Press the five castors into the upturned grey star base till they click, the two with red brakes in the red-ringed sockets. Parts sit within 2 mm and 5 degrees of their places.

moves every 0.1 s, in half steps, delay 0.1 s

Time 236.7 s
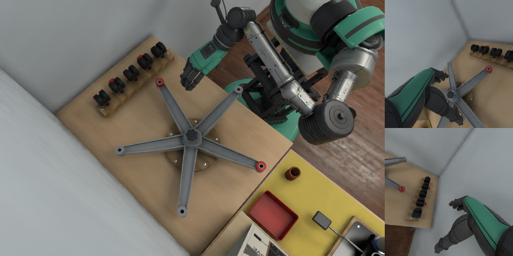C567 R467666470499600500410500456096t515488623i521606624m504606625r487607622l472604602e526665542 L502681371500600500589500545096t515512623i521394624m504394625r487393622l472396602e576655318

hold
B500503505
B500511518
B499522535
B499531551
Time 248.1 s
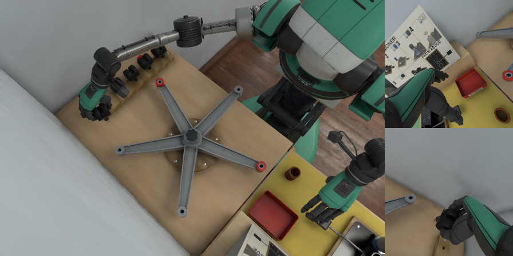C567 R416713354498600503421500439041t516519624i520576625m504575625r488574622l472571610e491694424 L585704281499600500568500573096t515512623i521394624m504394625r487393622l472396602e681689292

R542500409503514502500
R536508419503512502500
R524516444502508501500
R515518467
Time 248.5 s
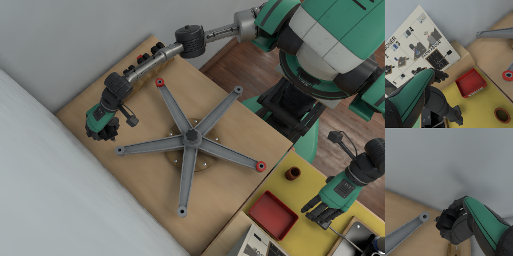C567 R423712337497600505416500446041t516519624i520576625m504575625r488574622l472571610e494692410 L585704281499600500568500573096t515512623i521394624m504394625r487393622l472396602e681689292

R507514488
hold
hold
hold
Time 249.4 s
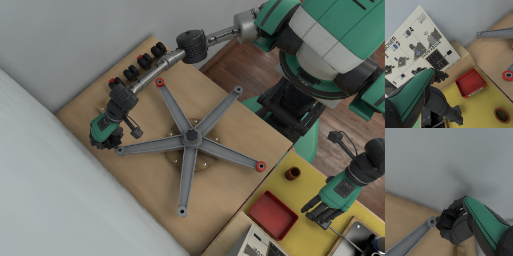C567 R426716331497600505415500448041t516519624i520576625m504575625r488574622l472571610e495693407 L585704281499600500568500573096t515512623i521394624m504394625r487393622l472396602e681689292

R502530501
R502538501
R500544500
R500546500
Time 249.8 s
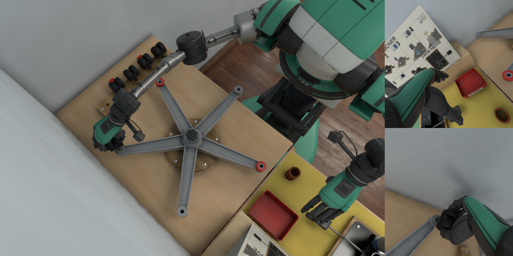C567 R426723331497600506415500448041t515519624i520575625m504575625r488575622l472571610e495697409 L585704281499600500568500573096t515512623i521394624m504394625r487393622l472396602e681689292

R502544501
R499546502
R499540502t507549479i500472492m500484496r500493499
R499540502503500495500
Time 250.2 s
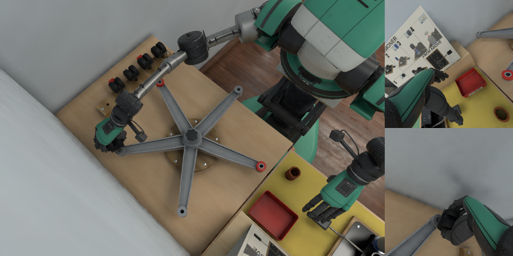C567 R426725331495600504415498448041t514519624i520576625m504576625r487576622l472571610e495699409 L586704282499600500568501573096t515512623i521394624m504394625r487393622l472396602e681689292

hold
hold
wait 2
R499532502
R497518501
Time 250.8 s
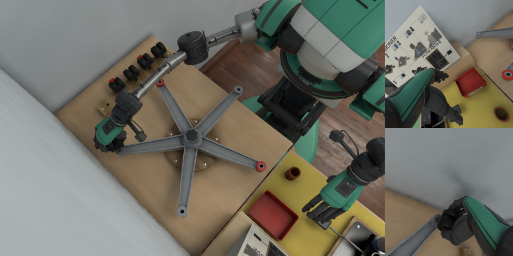C567 R426725331496600504415498448041t514519624i520576625m503576625r487576622l472571610e495699409 L586704281499600500568501573096t515512623i521394624m504394625r487393622l472396602e681689292

R498510499
R500504500
R500498500
R500492500
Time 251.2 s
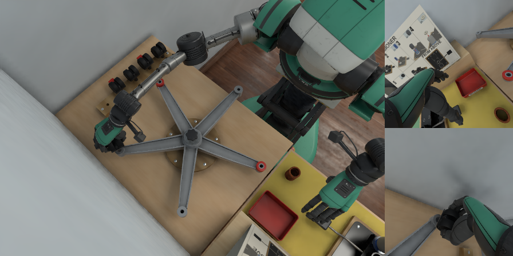C567 R426725331497600505415500448041t514519624i520575625m503576625r487575622l472571610e495699409 L585704281499600500568500573096t515512623i521394624m504394625r487393622l472396602e681690292

R500490500
hold
hold
R502498501t504539487i500479495m501488497r501495499
Rt501514497i500493499m500496499r500498500
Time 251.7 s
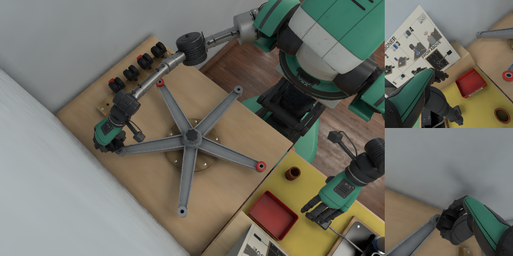C567 R426724331497600505415501447041t515519624i520575625m503575625r487575622l472571610e495698409 L585704281499600500568500573096t515512623i521394624m504394625r487393622l472396602e681689292

Rt500499500i500501500m500501500r500501500l500501500
Rt500499500i500501500r500501500l500502500
Rt500499500i500502500m500502500r500502500l500503500
Rt500499500i500502500m500502500r500503500l500503500
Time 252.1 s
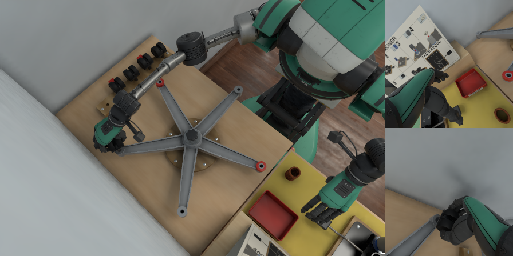C567 R426724331497600505415500448046t515516624i521577625m504577625r487576622l472571610e495698409 L585704281499600500568500573096t515512623i521394624m504394625r487393622l472396602e681689292

Rt500495500i500505500m500505500r500505500l500507500
Rt500490500i500510500m500510500r500510500l500514500 L500500500
R500502500i500510500l501512500
Rt500495500i500505500m500505500r500505499
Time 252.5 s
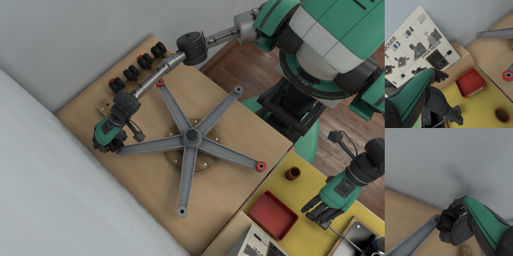C567 R426724331497600505415500448052t515513624i521581625m503581625r487580622l472577610e495698409 L585704281499600500568500573096t515512623i521394624m504394625r487393622l472396602e681689292

R502502501i500499500m501500500l501503499
Ri500498500
Rt500501500
hold
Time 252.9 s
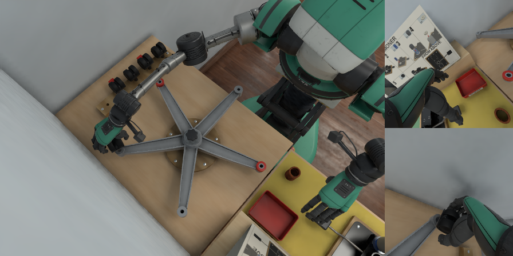C567 R426724331497600505415500448065t515506624i521587625m504587626r487587621l473589609e495698409 L585704281499600500568500573096t515512623i521394624m504394625r487393622l472396602e681689292

hold
R500484500
R500468500
R500448500
R499436506
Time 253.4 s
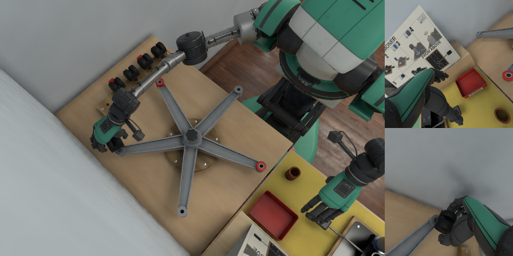C567 R426721331497600505415500448064t515507624i521586625m504586626r487587621l473589609e495697408 L585704281499600500568500573096t515512623i521394624m504394625r487393622l472396602e681689292

R495424527500496500500
R492422553500494500500
R487438581498492499500
R485462600499490497500
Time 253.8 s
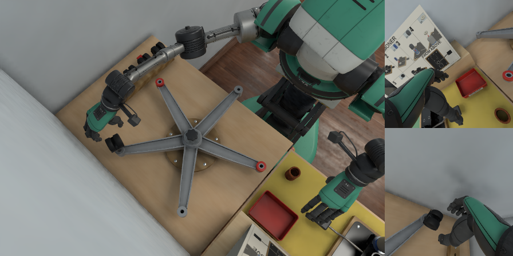C567 R425706338497600505416500445064t515507624i521586625m504586626r487587621l473589609e494691410 L585704281499600500568500573096t515512623i521394624m504394625r487393622l472396602e681689292

R481488610499488497500
R483504611498488496500
R483520611498488496500e496520600
R484528609498488496500
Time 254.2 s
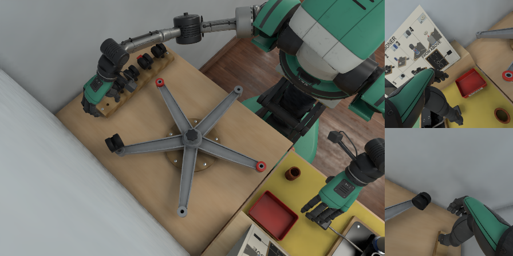C567 R422704359498600503421500439064t515507624i521586625m504586626r487587621l473589609e491694427 L585704281499600500568500573096t515512623i521394624m504394625r487393622l472396602e681689292

R482538608499488497500
R484544605498488496500
R485552600498490496500
R487558597497490498500
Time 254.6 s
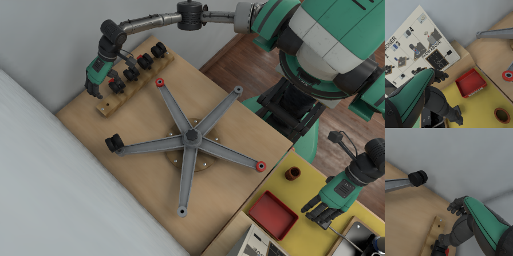C567 R419712381499600502426500432064t515507624i521586625m504586626r487587621l473589609e492698446 L585704281499600500568500573096t515512623i521394624m504394625r487393622l472396602e681690292

R488562586498490499500
R488560574499492497500
R493550551499494497500
R496538530
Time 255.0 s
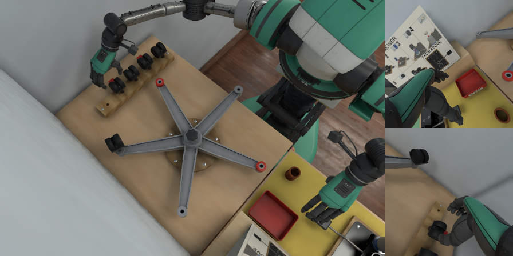C567 R416724397500600501431500428064t515507624i521586625m504586626r487587621l473589609e497699461 L585704281499600500568500573096t515512623i521394624m504394625r487393622l472396602e681690292

R499522513
hold
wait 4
R501498498
hold
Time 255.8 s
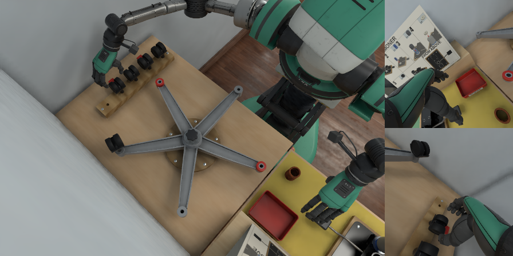C567 R416728400500600500431500428064t515507624i521586625m504586626r487587621l473589609e499699464 L585704281499600500568500573096t515512623i521394624m504394625r487393622l472396602e681690292

hold
R500498500
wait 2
R500514500
R500528500
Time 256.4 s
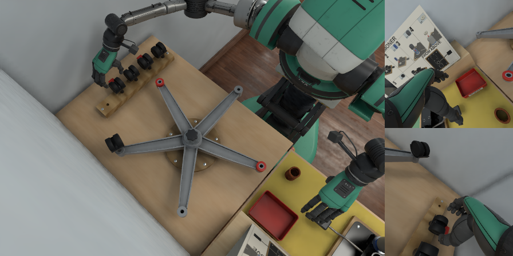C567 R416727399500600500431500428064t515507624i521586625m504586626r487587621l473589609e498699464 L585704281499600500568500573096t515512623i521394624m504394625r487393622l472396602e681690292

R502540501
R501542503t500503500i500498500m500497500r500497500l500496500
R499544502t500505500i500495500m500495500r500495500l500494500
R500540500t500505500m500495500r500495500l500494500
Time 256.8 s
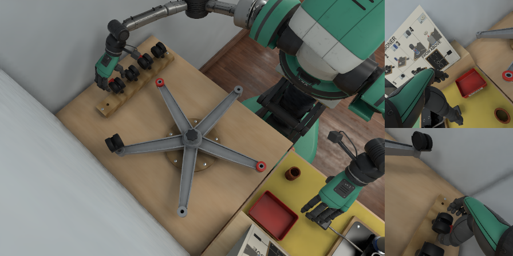C567 R416735400500600500431500428062t515508624i521585625m504585626r487586621l473586609e499700465 L585704281499600500568500573096t515512623i521394624m504394625r487393622l472396602e681690292

R501532498498500499500t500505500i500495500m500495500r500495500l500495500
R502524501t500504500i500495500m500495500r500495500l500494500
Rt500504500i500495500m500495500r500495500l500494500
Rt500504500i500495500m500495500r500495500l500495500
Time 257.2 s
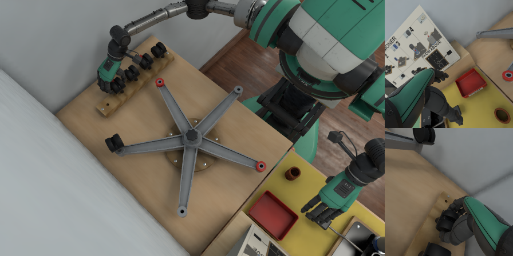C567 R416742399500600500431500428049t515514624i521579625m504578626r487579621l473579609e500701465 L585704281499600500568500573096t515512623i521394624m504394625r487393622l472396602e681690292

R500498500t500504500i500495500m500494500r500495500l500495500
Rt500499500i500495500m500499500r500495500l500495500
Rt501518497i500491498m500496498r500495500l500498500
Rt503538489i500483496m500491497
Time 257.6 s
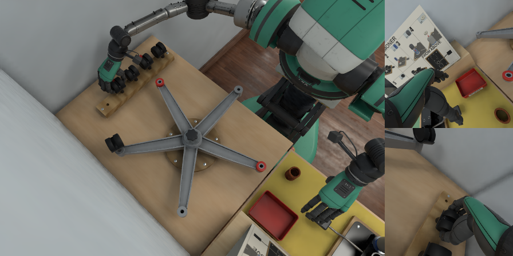C567 R416742399500600500431500428046t515514624i521575626m504575626r487574621l473572609e500701465 L585704281499600500568500573096t515512623i521394624m504394625r487393622l472396602e681690292

Rt505552478i500475492m500487495r501494499
R500490500t505549479m500487496r501493498
R500476500t505550478i499472491m500484495l500498500
R501456498
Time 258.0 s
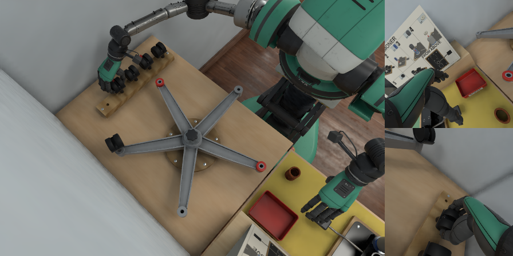C567 R416741400500600500431500428041t516518624i521575625m504575625r487574622l473573609e500701465 L585704281499600500568500573096t515512623i521394624m504394625r487393622l472396602e680690292

R505440496t504549478i499471491e497484498
R518428485e500476504
R541422473e500480507
R563426461502496501500e505484512
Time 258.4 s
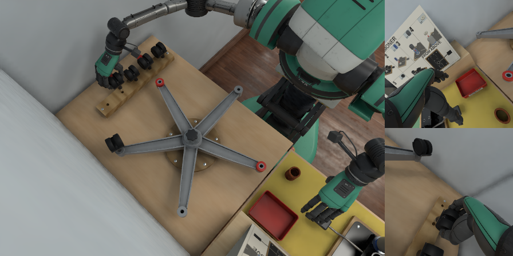C567 R418729398500600500431500428041t517519624i521575625m504574625r487574621l473571609e499698465 L585704281499600500568500573096t515512623i521394624m504394625r487393622l472396602e681689292

R578438451502494501500
R585452446500490500500
R592464443500488500500t502549478
R593470441500488500500
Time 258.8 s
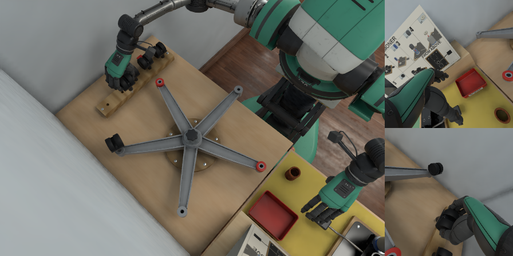C567 R432718389499600500434500425041t517519624i521575625m504574625r487574621l473571609e500695468 L585704281499600500568500573096t515512623i521394624m504394625r487393622l472396602e680690292

R596476440500488500500
R597480439500488500500
R597482439500488500500
R595484438500488500500
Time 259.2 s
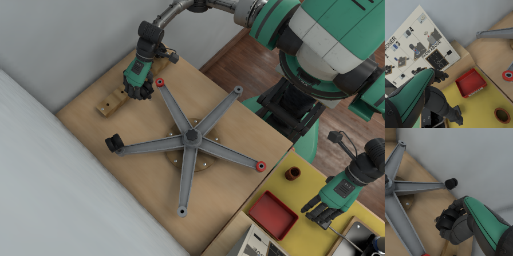C567 R453713375498600501441500419041t516519624i521575625m504575625r487574621l473571609e500695467 L585704281499600500568500573096t515512623i521394624m504394625r487393622l472396602e680690292

R594486439502488501500
R597490439502488501500e482514459
R597490439500488500500
R597492439500488500500
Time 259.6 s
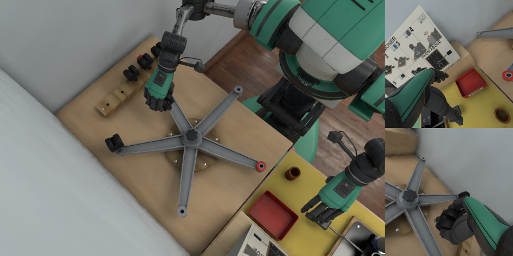C567 R470711364497600501447500415041t516519624i521575625m504575625r487574621l473571609e497698460 L585704281499600500568500573096t515512623i521394624m504394625r487393622l472396602e680690292

R597494439500488500500
R596496440502488501500t501549478m501484496
R596496440502486501500
R597496439500486500500
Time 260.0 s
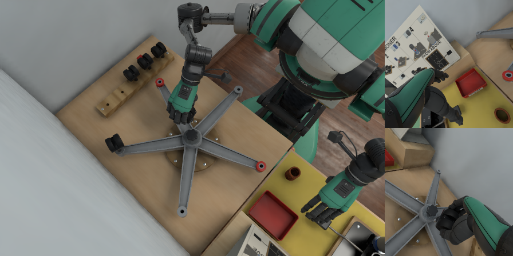C567 R492710350497600502455500411041t515519624i521575625m504575625r487574621l473571609e493702447 L585704281499600500568500573096t515512623i521394624m504394625r487393622l472396602e680690292

R597498439499488502500
R597500439499488502500
R597500439500488500500
R597502439500488500500e511496407
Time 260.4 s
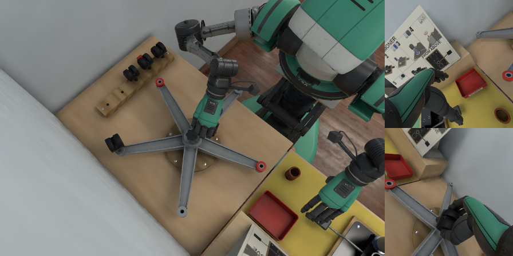C567 R511710337496600501464500407041t514519624i521575625m505575626r487575621l473571609e492705429 L585704281499600500568500573096t515512623i521394624m504394625r487393622l472396602e680690292

R596502440501488503500
R596504440501488503500
R596506440500488500500
R593508441500490500500
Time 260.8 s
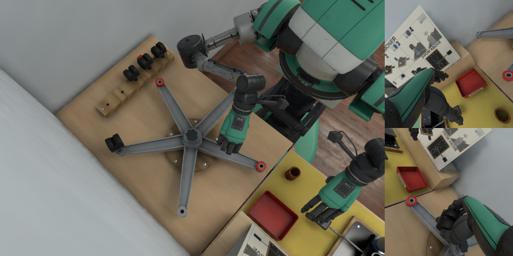C567 R531711325495600502471500404041t514519624i521575625m505575626r487575621l473571609e495704410 L585704281499600500568500573096t515512623i521394624m504394625r487393622l472396602e680690292

R585510446499492502500
R572514457499494502500
R551516470
R528514484
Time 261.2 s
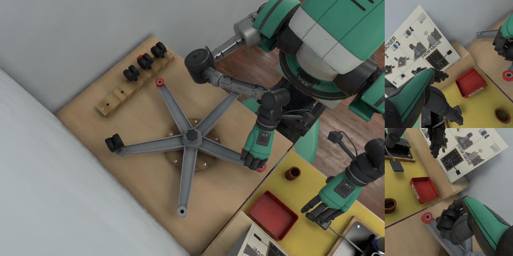C567 R547714314493600502476501403041t514519624i521575625m505575626r487575621l473571609e502703394 L585704281499600500568500573096t515512623i521394624m504394625r487393622l472396602e680690292

hold
hold
hold
hold
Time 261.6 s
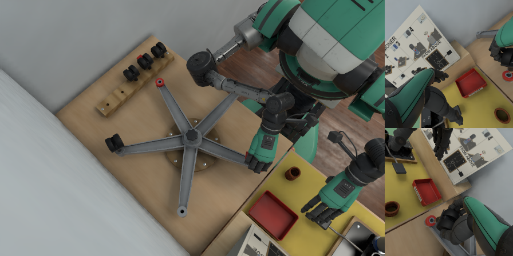C567 R549715313494600502476500403041t514519624i521575625m505575626r487575621l473571609e504704391 L585704281499600500568500573096t515512623i521394624m504394625r487393622l472396602e680690292

R500500500
R505506496
R507516492501500498500t504549478m500483495
R508524495
R503532499
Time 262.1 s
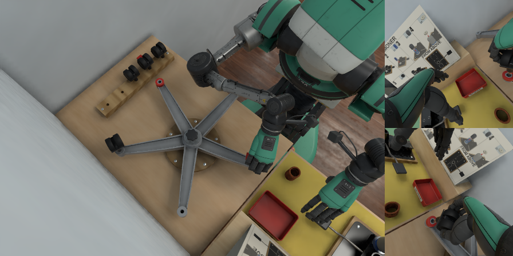C567 R550717312494600502476500403041t514519624i521575625m504575626r487575621l473571609e505705391 L585704281499600500568500573096t515512623i521394624m504394625r487393622l472396602e680690292

R501538503
R499544502
R502544501
R502540501
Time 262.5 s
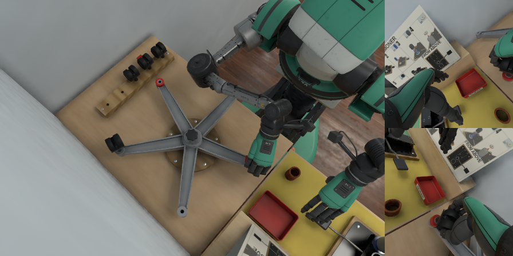C567 R550724312495600502476501403041t515519624i521575625m504575626r487575621l473571609e504709393 L585704281499600500568500573096t515512623i521394624m504394625r487393622l472396602e680690292

R502540501t507549478i499472491r501493499
R502534501
R502530501
hold
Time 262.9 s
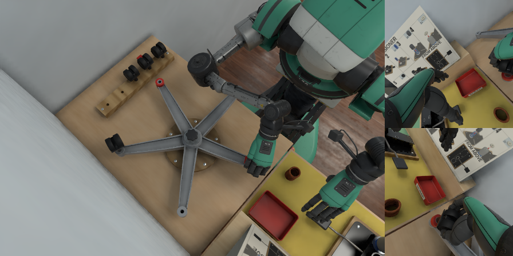C567 R550725312494600500476499403041t514519624i521575625m504575625r487575621l473571609e504710394 L585704282499600500568501573096t515512623i521394624m504394625r487393622l472396602e681690292

hold
R502528501
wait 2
R502524501
R502514501
R502508501
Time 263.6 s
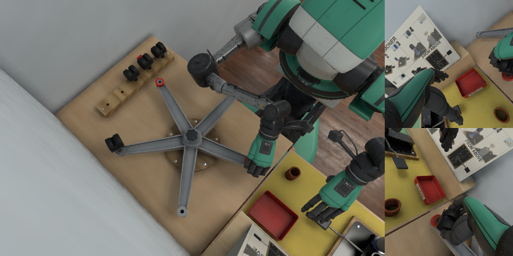C567 R550725312494600501476499403041t514518624i520574625m504575625r487575621l473571609e504710393 L585704281499600500568501573096t515512623i521394624m504394625r487393622l472396602e680690292

R502502501
R502496501
R502490501
R503488502
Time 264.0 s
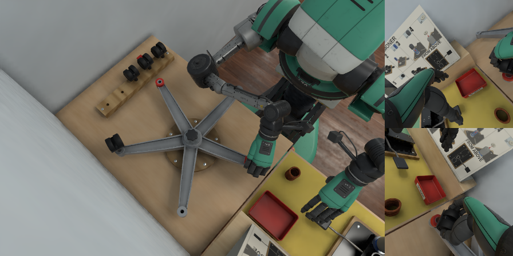C567 R550725312494600502476501403041t515518624i521575625m504575625r488575622l473571609e505710393 L585704281499600500568500573096t515512623i521394624m504394625r487393622l472396602e680690292

hold
R503490502498500499500
hold
hold
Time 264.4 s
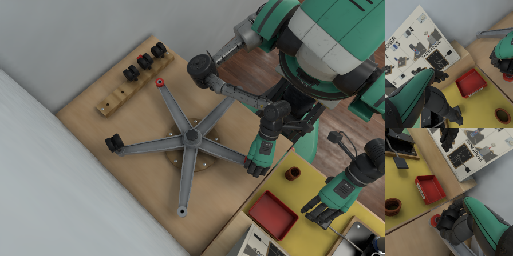C567 R550725312495600502477501403041t515518624i521575625m504575626r488575622l473571609e504710393 L585704281499600500568500573096t515512623i521394624m504394625r487393622l472396602e680690292

R502498501t503539487i500478494m500487496r500495499
R503496502t501514498i500492499m500496499r500498500
R503496502t500499500i500501500m500501500r500501500l500501500
Rt500499500i500501500m500501500r500501500l500502500
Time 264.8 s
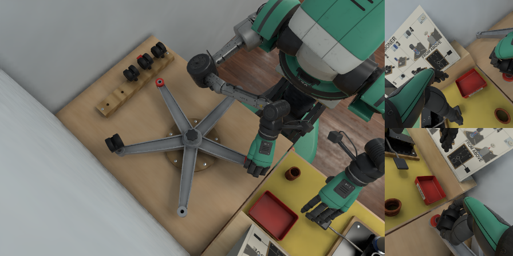C567 R550725312495600501477500403042t515518624i521575625m504575626r487575622l473571609e504710393 L585704281499600500568500573096t515512623i521394624m504394625r487393622l472396602e680690292

Rt500499500i500502500m500502500r500502500l500503500
Rt500498500i500502500m500502500r500502500l500503500
Rt501494500i500505500m500505500r500506500l500507500
Rt501491500i500511500m500509500r500510500l500513500
